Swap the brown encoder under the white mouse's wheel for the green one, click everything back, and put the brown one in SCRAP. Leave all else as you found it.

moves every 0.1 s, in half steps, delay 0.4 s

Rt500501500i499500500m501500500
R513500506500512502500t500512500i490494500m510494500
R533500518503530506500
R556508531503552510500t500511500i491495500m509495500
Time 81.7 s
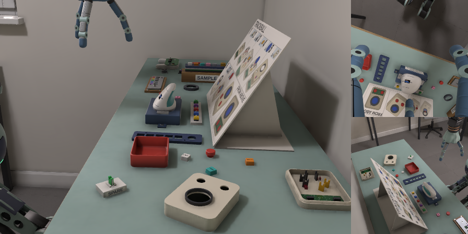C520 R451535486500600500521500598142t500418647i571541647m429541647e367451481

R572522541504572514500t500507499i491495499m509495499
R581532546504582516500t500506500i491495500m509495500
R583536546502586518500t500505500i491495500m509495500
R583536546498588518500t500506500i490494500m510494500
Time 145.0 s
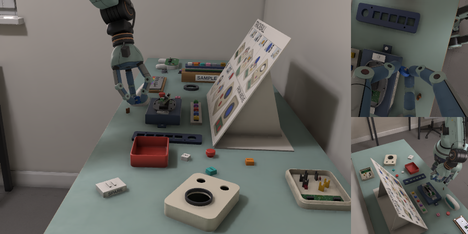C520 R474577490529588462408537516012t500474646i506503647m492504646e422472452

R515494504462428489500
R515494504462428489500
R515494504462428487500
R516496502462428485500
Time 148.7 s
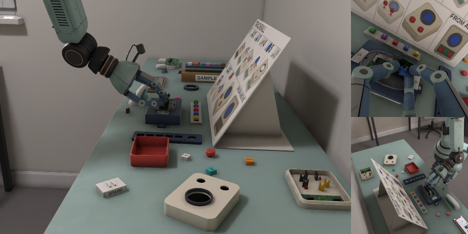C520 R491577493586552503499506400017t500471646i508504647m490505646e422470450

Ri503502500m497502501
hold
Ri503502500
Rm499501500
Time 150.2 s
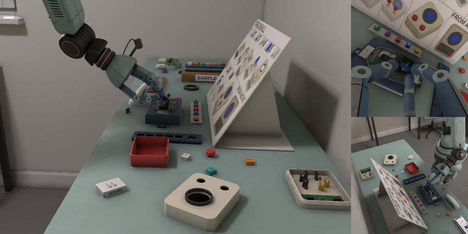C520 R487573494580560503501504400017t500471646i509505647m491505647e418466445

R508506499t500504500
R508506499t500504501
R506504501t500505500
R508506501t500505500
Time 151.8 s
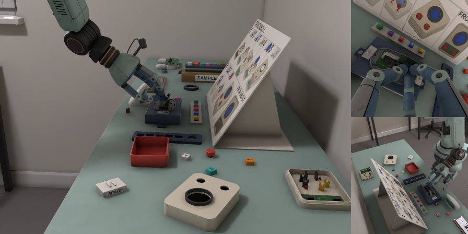C520 R489575496579561503501504400022t500480647i516509646m483509646e419467446

R493484523556574495500
R497486525560578494500
R499488524558576493500
R501488524555576491500
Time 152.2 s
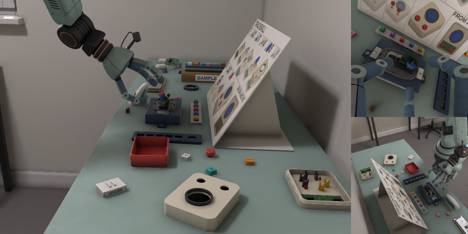C520 R484569498580560499486516402069t500459647i537521646m462521646e416466447

R503490526555576489500
R503490526553576489500
R503490526553578487500
R503490526551578487500
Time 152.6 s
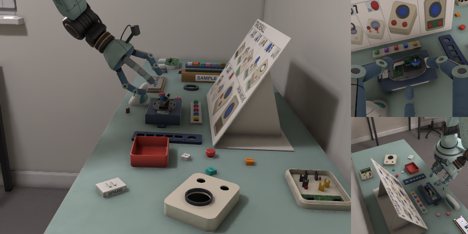C520 R483566503576561479440554441066t500459647i536520646m464520646e416471455

R503492526551578487500
R503492526549578488500
R503494526545580488500
R504496528545584488500
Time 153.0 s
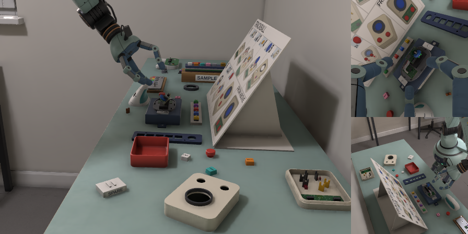C520 R483564508564567463430571508066t500459647i536520646m465520646e419477462

R504498528543584488500
R503498526539584491500
R502500528537586493500
R504502528536588495500
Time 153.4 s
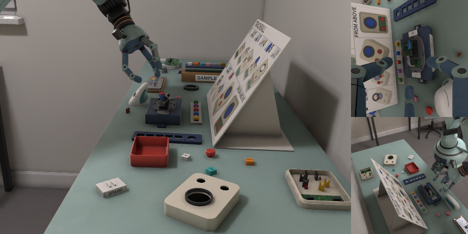C520 R483563514545577455461562568066t500459647i536520646m465520646e423485468

R504504528532586498500
R505506526528586500500
R505508526527588505500
R505510526525588507500
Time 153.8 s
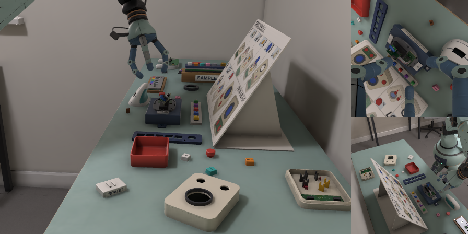C520 R483563520522588458519539590066t500459647i536520646m465520646e429494472

R505510526520586512500
R503512524516584516500
R503518524515584522500
R501520524511580525500
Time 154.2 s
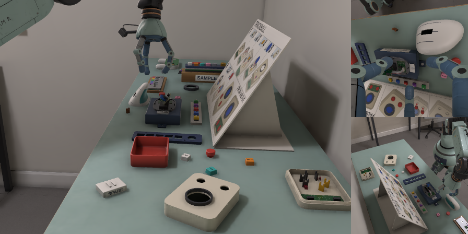C520 R483565526496596471573522565066t500459647i536520646m465520646e436505473

R497528521507554519500
R492530513503524510500
R493520507502508504500
hold
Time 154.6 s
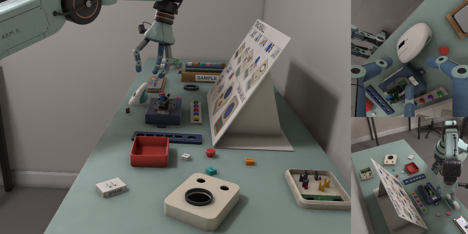C520 R483568532471596493595529512066t500459647i536520646m465520646e444515472

hold
hold
R494520499500502500500
R488540498500504500500
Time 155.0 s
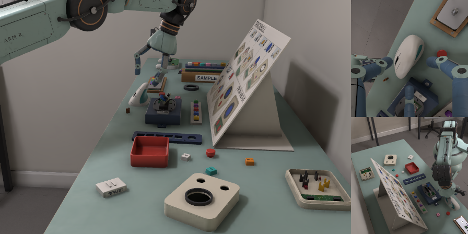C520 R481572535464593501593536495066t500459647i536520646m465520646e445515471

R484542498
R486538500
R488530502
R490524501
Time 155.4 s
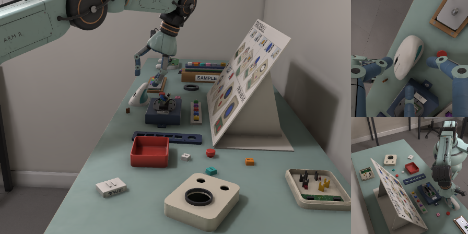C520 R481575535464593502593536495066t500459647i536520646m465520646e444512470

R496512501
hold
R500502500
hold
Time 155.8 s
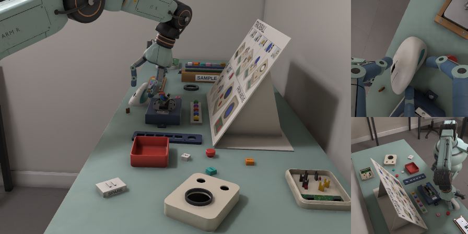C520 R478583535464593502593536494066t500459647i536520646m465520646e444510469

Rt500506499i496498500m504498500
R498500500
Rt500506500i496498500
Rt500504500i496498500m504498500
Rt500504500i496498500m504498500
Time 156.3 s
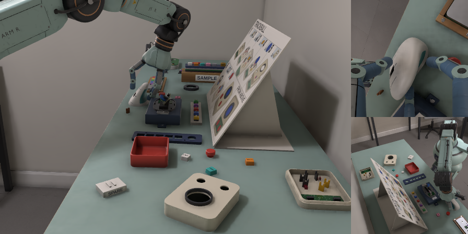C520 R477584535464593502593536494065t500460647i535520646m465520646e443510469

Rt500505500i496498500m504498500
Rt500505500i496498500m504498500
Rt500504500i496498500m504498500
Rt500505500i496498500m504498500
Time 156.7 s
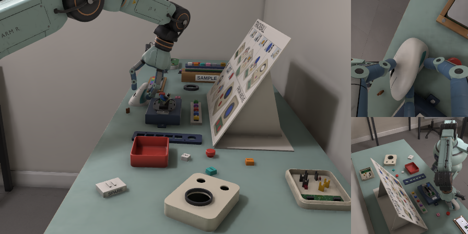C520 R477584535464593502593536494053t500466646i531518646m470518646e443510469

Rt500499500i496498500m504497500
Ri496498500m504497500
Ri496497500m499500500
Ri496497500
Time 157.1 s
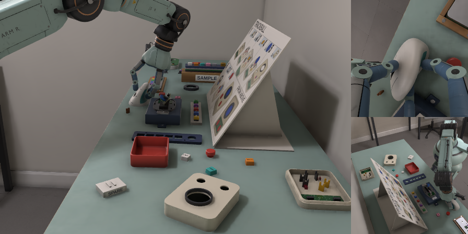C520 R477584535464593502593536494043t500471647i526515646m474515646e443510469

Ri496497500m498501500
Ri496497500
Ri499500500
Rt500507498i493496497m508496497
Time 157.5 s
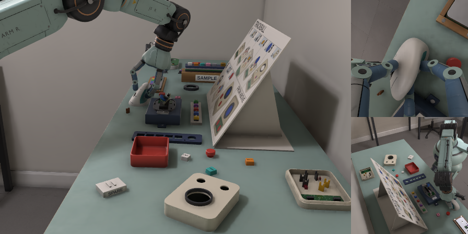C520 R477584535464593502593536494040t500469647i522513647m475514647e443510469

Rt500513496i487492493m515491494
Rt500516494i482489490m519489491
Rt500515494i485489491m513491494
R500500498t500517494i486486492m507493497
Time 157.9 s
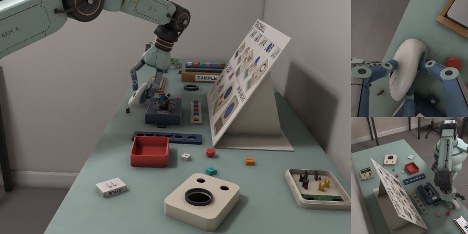C520 R477584535464593502593536494038t500470646i519512647m476514646e443510469

Rt500518493i494487495m503492498
Ri495487495
R500496500i496486495m502491498
R502476500t500517494i496485495
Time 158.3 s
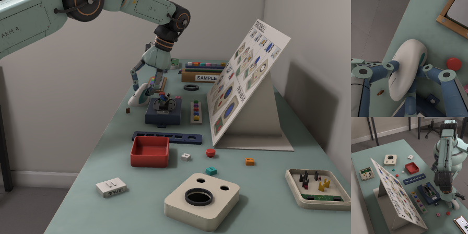C520 R477584535464593502593536494023t500472646i510511643m488511642e443509469

R505450493
R519434473t500516494i497484495
R536430453i498484495m500491498
R548436437500498500500
